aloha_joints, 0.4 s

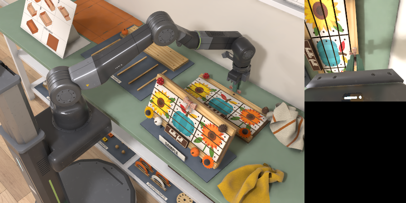R joints 28 74 31 0 74 64, 682 -404 72, 0 -1 -100, 100 -2 0, 7. Torso joints 494. Base. Camera -407 -930 1229, 49 48 -73, 68 -73 -2
[0.486, 1.295, 0.543, -0.006, 1.294, 1.111, 0.06, 0.494, 0.000, 0.000, 0.000]

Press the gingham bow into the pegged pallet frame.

[0.486, 1.298, 0.542, -0.006, 1.293, 1.111, 0.00, 0.494, 0.000, 0.000, 0.000]
